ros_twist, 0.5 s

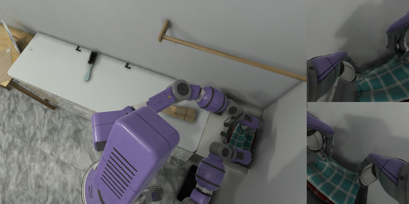R 586 25 873, 26 3 -96, 85 -48 22, 0, tips 15 41 122, 21 56 125, 4 56 124, -12 53 121. L 667 131 874, 17 -27 -95, -83 47 -29, 0, tips 15 -38 126, 23 -51 126, 5 -51 126, -13 -47 121. Base. Camera 199 -12 1965, 0 37 -93, 98 -20 -8

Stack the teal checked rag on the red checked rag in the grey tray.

right_twist: {linear: {x: 0.020, y: -0.014, z: -0.037}, angular: {x: 0.04, y: 0.06, z: -0.01}}
right_gripper: {position: 0.000}
right_thumb: {thumb_x: 0.000, thumb_y: 0.002, thumb_z: -0.001}
right_index: {index_x: 0.000, index_y: 0.000, index_z: 0.000}
right_middle: {middle_x: 0.000, middle_y: 0.000, middle_z: 0.000}
right_ring: {ring_x: 0.000, ring_y: -0.003, ring_z: 0.000}
left_twist: {linear: {x: 0.019, y: -0.015, z: -0.041}, angular: {x: 0.03, y: 0.08, z: -0.02}}
left_gripper: {position: 0.000}
left_thumb: {thumb_x: 0.000, thumb_y: 0.000, thumb_z: 0.000}
left_index: {index_x: 0.000, index_y: 0.000, index_z: 0.000}
left_middle: {middle_x: 0.000, middle_y: 0.000, middle_z: 0.000}
left_ring: {ring_x: 0.000, ring_y: 0.000, ring_z: 0.000}
cmd_vel: {linear: {x: 0.000, y: 0.000}, angular: {z: 0.000}}
